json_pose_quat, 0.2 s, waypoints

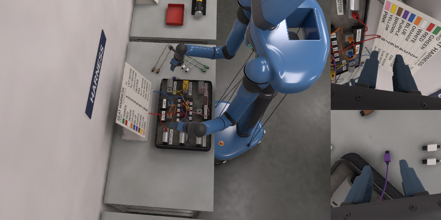R 486 -190 146, 21 -2 -98, -63 -76 -12, 47. L 483 331 352, 62 -38 -68, 76 8 65, 28. Base. Camera 442 952 1986, 5 -40 -91, -100 -3 -4
{"right": {"position": [0.486, -0.190, 0.146], "rotation": [0.027, -0.934, 0.343, -0.100], "gripper": 0.047}, "left": {"position": [0.483, 0.331, 0.352], "rotation": [0.382, 0.671, 0.626, 0.109], "gripper": 0.028}, "base": [0.000, 0.000, 0.000]}

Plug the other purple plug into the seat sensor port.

{"right": {"position": [0.485, -0.175, 0.102], "rotation": [0.013, -0.944, 0.322, -0.077], "gripper": 0.038}, "left": {"position": [0.483, 0.333, 0.352], "rotation": [0.384, 0.670, 0.626, 0.107]}}
